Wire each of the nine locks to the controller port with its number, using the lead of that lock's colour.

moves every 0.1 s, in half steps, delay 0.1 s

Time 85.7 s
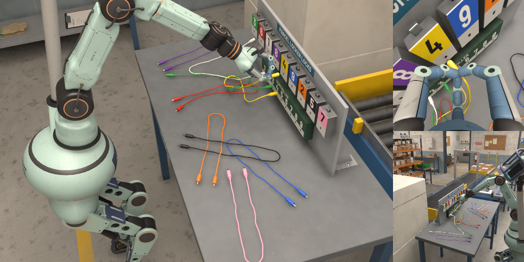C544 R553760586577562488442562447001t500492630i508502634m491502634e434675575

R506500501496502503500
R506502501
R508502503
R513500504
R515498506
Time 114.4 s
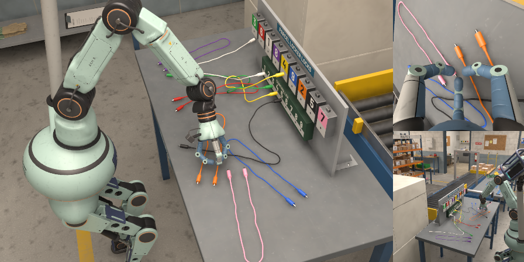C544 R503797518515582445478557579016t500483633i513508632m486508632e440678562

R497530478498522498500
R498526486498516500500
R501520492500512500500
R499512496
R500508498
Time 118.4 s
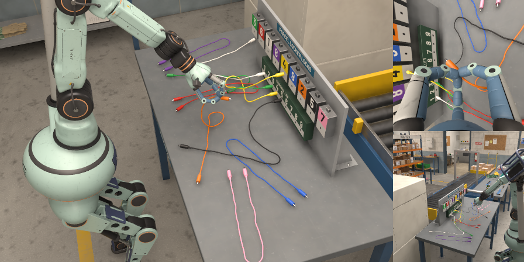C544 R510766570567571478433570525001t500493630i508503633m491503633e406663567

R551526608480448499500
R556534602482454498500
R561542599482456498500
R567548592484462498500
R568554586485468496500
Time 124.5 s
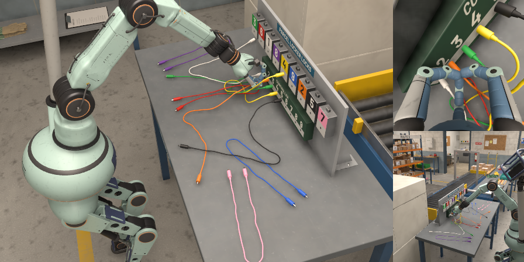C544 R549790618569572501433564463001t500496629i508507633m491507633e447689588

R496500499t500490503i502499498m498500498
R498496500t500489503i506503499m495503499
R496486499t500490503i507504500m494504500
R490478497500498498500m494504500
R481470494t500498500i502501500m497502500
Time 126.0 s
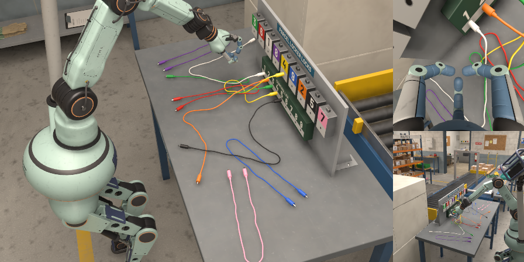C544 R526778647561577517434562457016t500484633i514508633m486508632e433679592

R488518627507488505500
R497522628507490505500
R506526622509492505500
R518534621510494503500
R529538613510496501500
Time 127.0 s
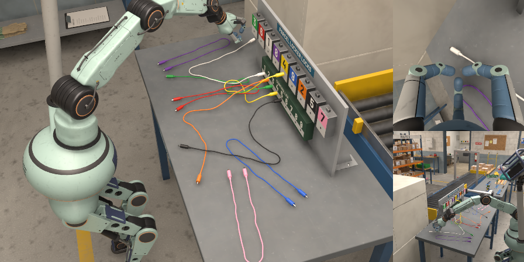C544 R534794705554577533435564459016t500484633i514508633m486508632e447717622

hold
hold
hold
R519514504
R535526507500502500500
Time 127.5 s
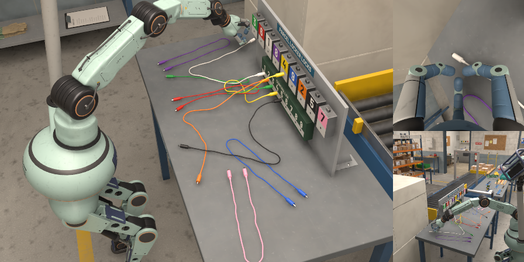C544 R538796706556575535436566461016t500484633i514508633m486508632e449721623

R533534508
R523528505
R512522502
R508516503
R504512501
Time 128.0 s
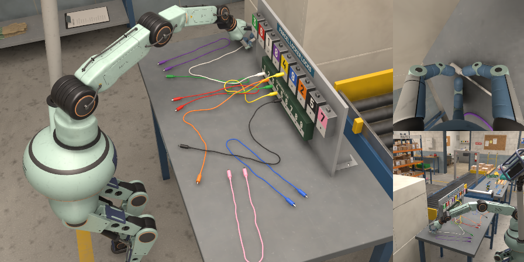C544 R545804708556575534435566461016t500484633i514508633m486508632e452735626

R502508502
hold
Rm500501501
Rt500505500i496499501m504499501
hold
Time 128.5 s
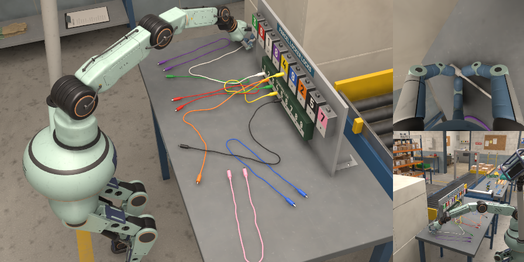C544 R545804708556575534435566462015t500484633i514507632m486507632e452735626

Rt500505500i496498500m505498500
Rt500505500i495498500m505498500
Rt500502500i499501500m503499500
Rt500504497i493497495m506497495
Rt500503497i494498495
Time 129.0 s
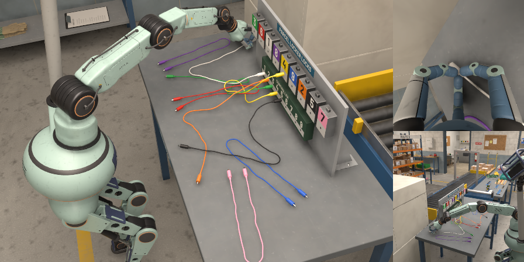C544 R545804708556575534435566462007t500490633i511505634m489506634e452735626

Rm505498496
hold
Ri493497495m506498496
hold
Rt500502500i491497494m507497495
R496502499t500502499i491496493m508497494
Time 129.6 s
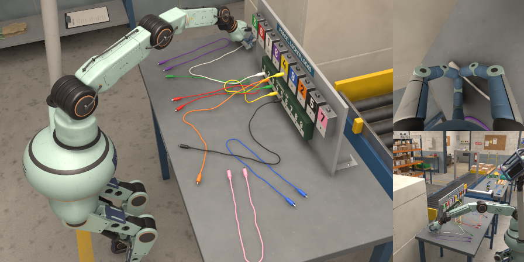C544 R545805708556575534435566462005t500491631i510504633m490505632e452736626

R475482491496498503500t500503499i490496492m509497494
R451456482493496507500i489496492m510497493
R434432460491494507500t500505497i490496493m510496493
R427424437489494506500t500505497i489495492m511495492
R436422414488496502500t500505497i488495492
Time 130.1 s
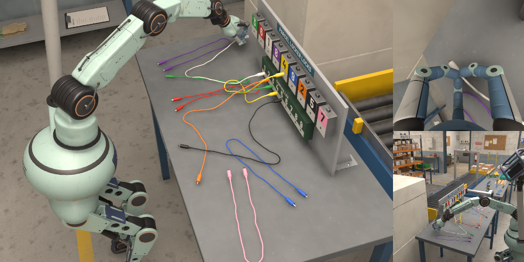C544 R535795702553579532435562456002t500493630i509504632m491504632e449719622

R452428399490500499500t500505497i488494491m512494491
R469436389492504497500t500506497i487494490m513494490
R482440381492506497500i486494489
R494446378491510495500t500507496i485493489m514493489
R504452376493512493500i485493488m515492488
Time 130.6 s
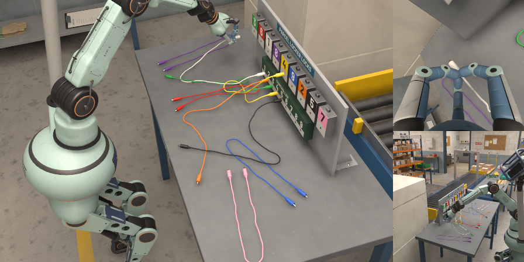C544 R525777673556579525436560453001t500494630i509504632m491504632e438689604

R512456373495512491500t500508495i484492487m516492487
R518458375495514491500
R526460378494516489500
R535464380492518487500i483492486m517492486
R542468392494516487500
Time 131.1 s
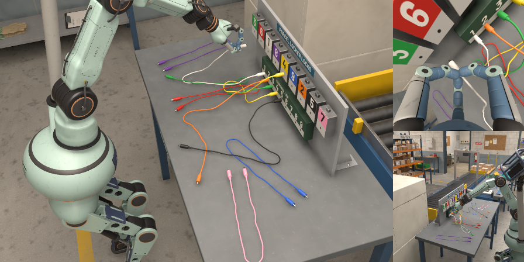C544 R530765639566574514436565458001t500494630i509504633m491504633e429675587

R546472407494516489500
R548480439497512490500
R547490472499508492500
R531496490499504494500
hold
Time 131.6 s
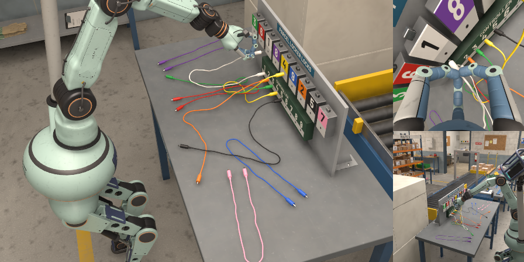C544 R542760621573568505438569463001t500494630i509504633m491504633e430674582

hold
hold
hold
hold
hold
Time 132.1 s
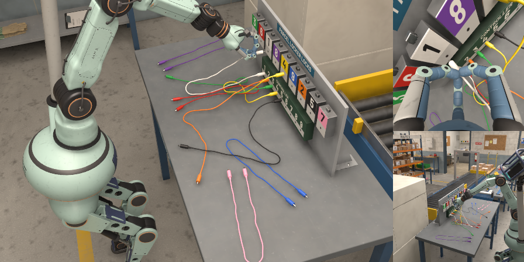C544 R542760621574567504439570463001t500495630i509504633m491504633e430674582

hold
hold
hold
hold
hold
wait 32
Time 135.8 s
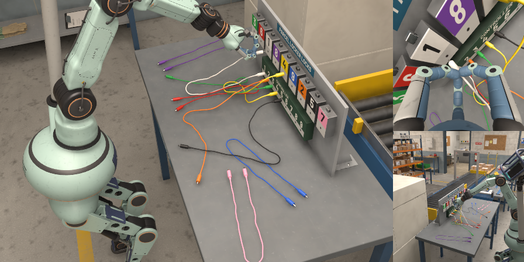C544 R542760621574567504439570463001t500495630i509504633m491504633e430674582

hold
hold
hold
hold
hold
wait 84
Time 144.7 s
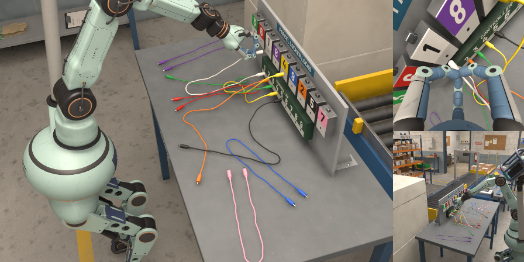C544 R542760621574567504439570463001t500495630i509504633m491504633e430674582

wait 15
R504502499500502500500
R506506499502502498500
R508506499
R508502501499502496500
R506500501
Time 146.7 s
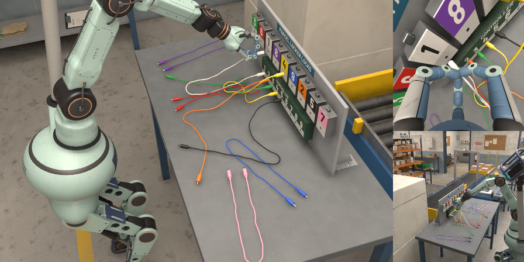C544 R544760621575566504439571464001t500495630i509504633m491504633e432675583

R504500501
R508500501
R512500502
R515500506
R517500506
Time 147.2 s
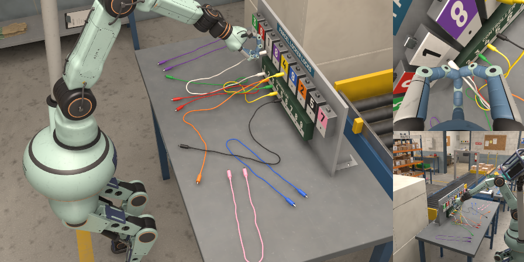C544 R545760622576565503440571464001t500495630i509504633m491504633e433676583

R521500505
R525500507
R525500507t500507495
R521502505i483490486m517490486
hold
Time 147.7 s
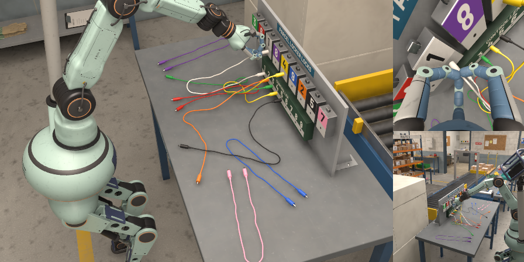C544 R548760623575566503439571465001t500496629i509506633m491506633e435678584

R521504505
Rt500506496
hold
R519504504
R508504501500498500500t500502498i487491490m513491490
R500504498500498502500t500494502i496497497m503496497
R500502498t500488504i504501500m496501500
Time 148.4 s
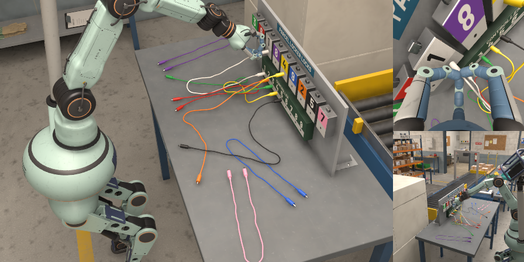C544 R548760623575566503439571464001t500496629i509506633m491506633e435678584

R500496500t500489504i505503500m495503500
R496488499500500498500t500490504i506504501m494504501
R492480497502500498500t500496501i503502500m497502500
R481470494502500498500t500499500
R471464492504500497500
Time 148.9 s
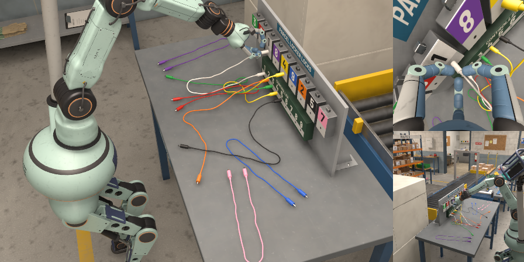C544 R547757622576565504440572465017t500483633i514508633m486508632e433676583

R454466490510504503500
R434476490519510510500
R417488499537520519500
R408502508550528528500
R409516516553534535500
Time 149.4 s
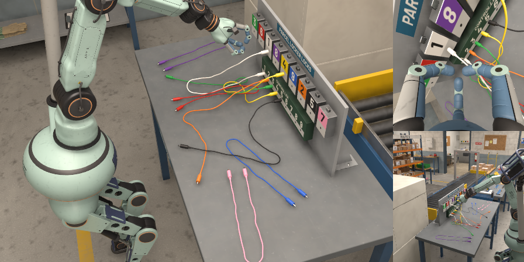C544 R527751621569571512429570493017t500484633i514508632m486508632e417667575

R416526521550538540500
R421534525546542544500
R425538526542542547500
R425540530539542549500
R431540531533540552500
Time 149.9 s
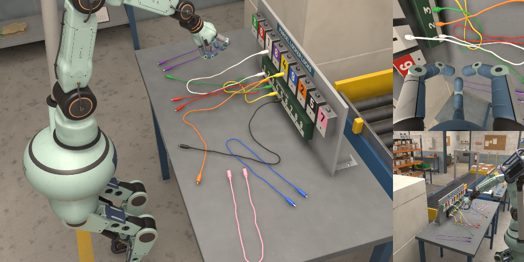C544 R507759627548585523416536541017t500484633i514508632m486508632e412665573

R433544531528542557500
R437546530522542558500
R439546530516542560500
R441548530510542563500
R443550530504542562500
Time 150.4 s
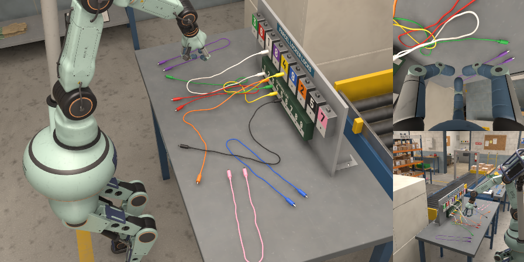C544 R488771636511594531436483575017t500484633i514508632m486508632e417667576

R446552531498540563500
R447554529492538564500
R451558527488536562500
R457558526483534559500
R463558523483528553500
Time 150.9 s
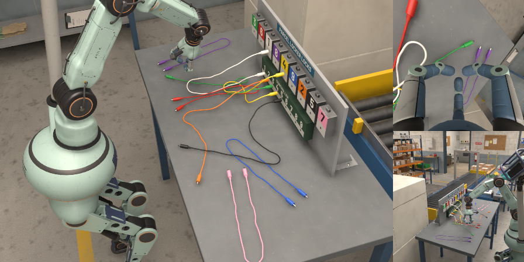C544 R473786644468590529484464592017t500484633i514508632m486508632e433677586

R470552516487516536500
R479544511491506521500
R487528506495502511500
hold
hold
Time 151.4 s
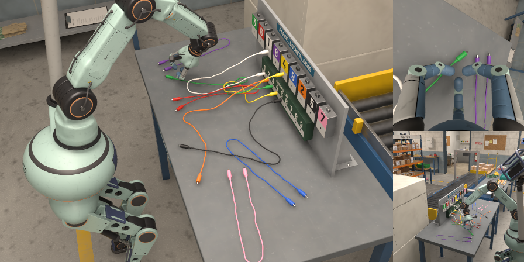C544 R466796647449582525502472596017t500484633i514508632m486508632e444688594

hold
R482516504
R467530508
R465534507
R476530503
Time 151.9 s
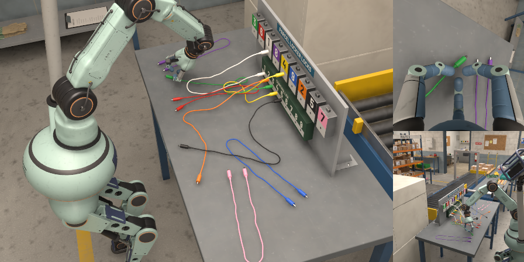C544 R462800649449582525502472596017t500484633i514508632m486508632e444689595

R486524504
R492518503
R496512501
R498506500
Rt500505500i496498500m503497500
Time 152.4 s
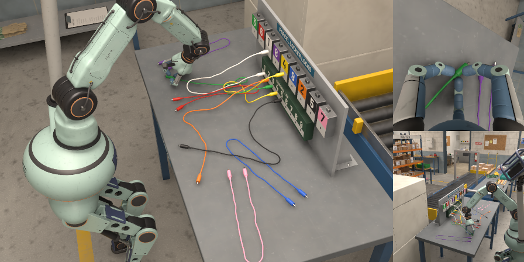C544 R459805649449582525502472596017t500484632i514508632m486509632e444690597

hold
Rt500505500i496498500
R500504500t500505500i501500500
Rt500502498i497498498m503498498
Rt500502497i495497497m504497497
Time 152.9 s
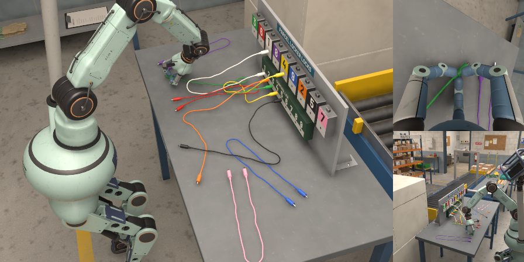C544 R459805649449582525502471596010t500489633i513507632m488508633e444690597

R500504500500498500500
hold
Ri498499500
Ri499500501
Ri500500502
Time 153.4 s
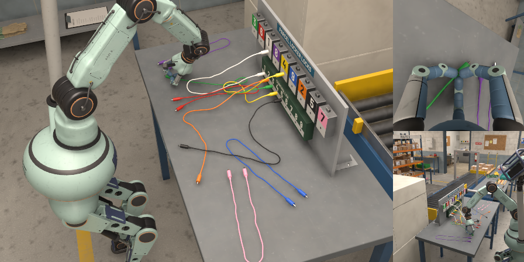C544 R459805649449582525501471596007t500489631i509505629m490507631e444690597

R500498500500502500500
R504472499499508494500m503497498
R510440501498516484500t500502499m503497497
R522422501493534477500t500503499i496498498m504497497
R536422501488552473500t500504499i495497497
R547432502488560473500t500504498m505497497
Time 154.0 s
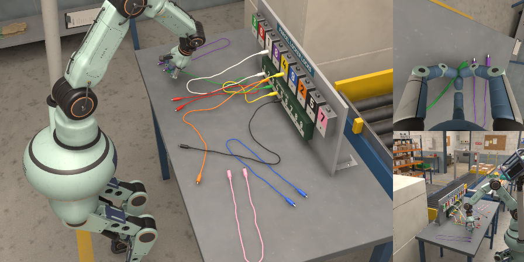C544 R462795649462588529512473596006t500489631i509505631m490506631e436681592

R551440503491564475500t500505497i496498497m506496496
R553450505495566478500t500506497i496498498m507495496
R557454505500568482500m508495495
R559460504502568484500t500507496i495497497m508494494
R559464506506568485500t500508495i494496496m510493493
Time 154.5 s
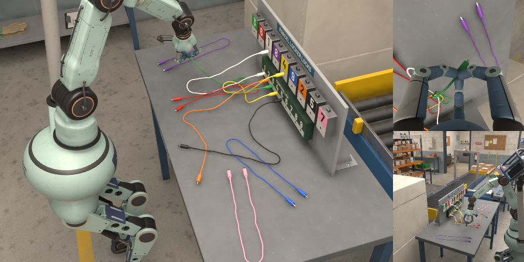C544 R477779650501594534559472576002t500491632i506504629m491506632e422671583

R561464506510568487500i493496495m510492492
R561468506513566488500t500509494i493495495m511492491
R561470506517566490500t500510493i492495494m512492490
R559474506519562491500m513491490
R559476506521558493500t500511493i491494493m513491489
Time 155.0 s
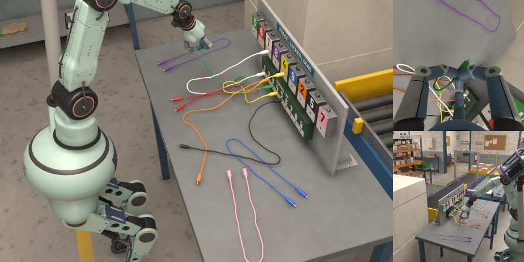C544 R494770651532589532588460525001t500491632i505504629m492507632e420669582

R559478506523558493500t500511492i490493492m514490488
R559480506524556495500t500512491i489493491m515490487
R562480508526554495500
R564482508528552494500
R564482508529552494500t500513491i488492491m516489486
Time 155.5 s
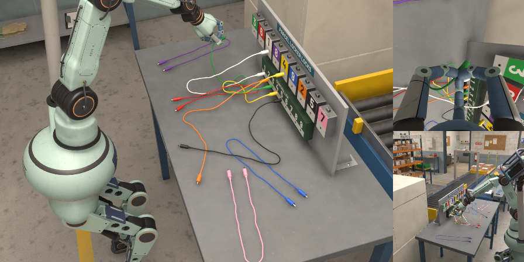C544 R512764653553581527584455469001t500492633i505504630m492507633e423671585

R564484510529548492500
R560488510527542492500
R554492511519530493500
R543494508511518494500
R525496505505508495500
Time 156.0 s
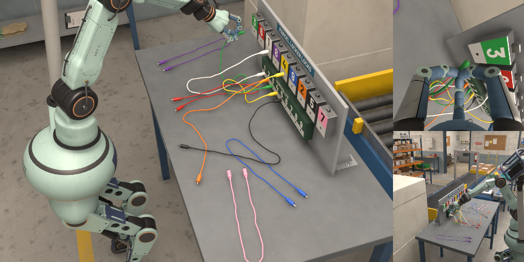C544 R528760655567571521561464430000t500492634i505504630m492506634e429676590

Rt500510492i491494493m512491489
R500500500t500510493
hold
hold
R504502501500502502500
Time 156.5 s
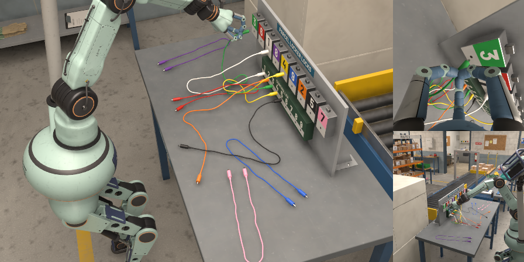C544 R532760656569569520557464427001t500492634i505504630m492506634e430678591

R508502503499504506500
R510502503497504506500
R510502503499504504500
R506502501
R506500501500502502500
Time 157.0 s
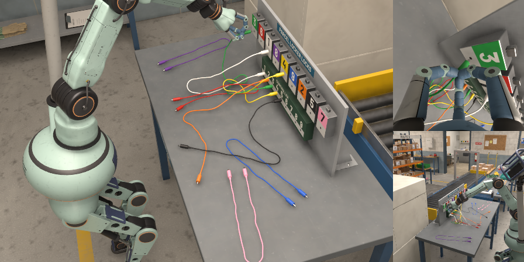C544 R534760656567572517557466425001t500492634i505504630m492506634e433679593

R508500503
R510500503
R515500504
R517500506
R521500505t500512491i490494492m514491488
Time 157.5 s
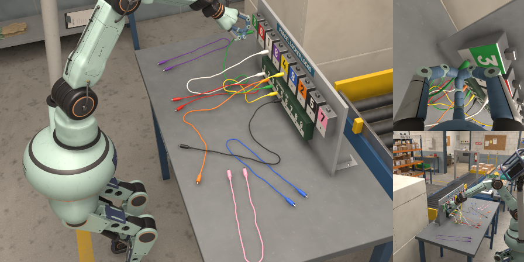C544 R536760657566573517557466425001t500492634i505503630m491506634e434681594

R525500507i489493491m516490487
R527502507t500514490i488492490m517489485
R525504505
hold
Rm518490485
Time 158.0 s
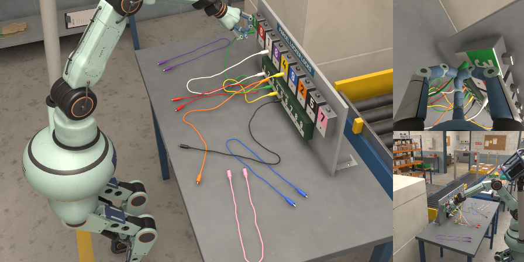C544 R538760657566573517557466425001t500490633i504503630m491505634e436682595

hold
hold
R510502503500498500500t500514490i490494491m516491486
R500502500498498502500t500506495i497498497m509495493
R498500498t500497498i507504501m499501497
R498496498500500500500t500493499i510505502m495503499
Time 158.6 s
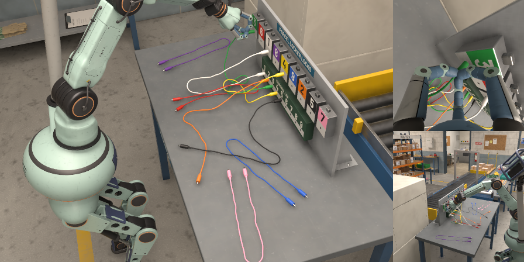C544 R537760657565574517558466426001t500490633i504503630m491505633e435682595

R496488499t500493500i509505503m494503500
R490480497502500498500
R481470494502498498500t500499500m498501500
R471464492500496498500
R455464484494492501500
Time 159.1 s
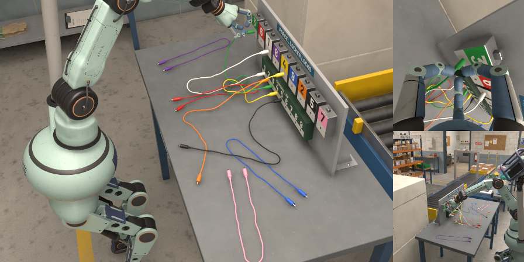C544 R534755656566573519558466426017t500483632i514508633m486508632e432679593

R442476475486484504500
R431492467473472512500
R424506458460462517500
R426520455454456522500
R430530455453454524500
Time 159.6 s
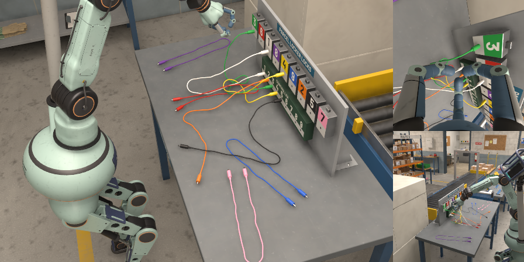C544 R516752648555582516576458451017t500484632i514508633m486508632e422671585

R436538458455452528500
R442542459458454532500
R446546459460454533500
R448550458463452537500
R450552460465452541500
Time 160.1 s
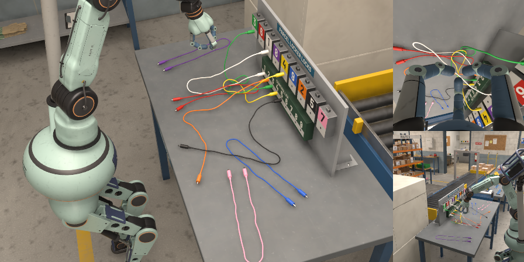C544 R499763636527596499596473505017t500484632i514508633m486508632e421670583

R453554462467454543500
R455556464470456544500
R455560464474458548500
R457562463477458551500
R459564465479460553500
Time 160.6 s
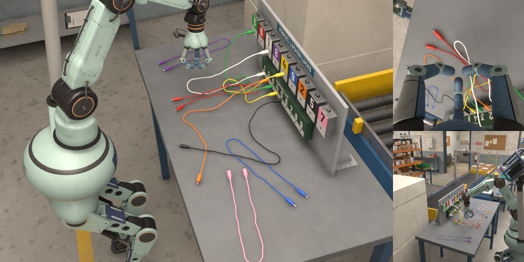C544 R485778626491597477586519547017t500484632i514508633m486508632e430677590

R466564470482466551500
R470562474486474546500
R477554479490484534500
R484546484493492521500
R493526493
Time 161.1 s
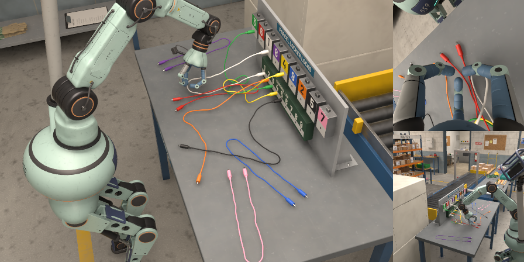C544 R476794618462583460557555561017t500484632i514508633m486508632e444690599

R498510498498500502500
hold
hold
R483512494500496498500
R466526486500492498500
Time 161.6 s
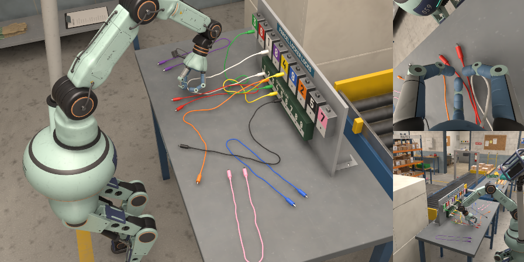C544 R475796617461582458555557560017t500484632i514508633m486508632e446693600

R466532486500490500500
R477530491500492500500
R487524496500494500500
R494516497
R498512498
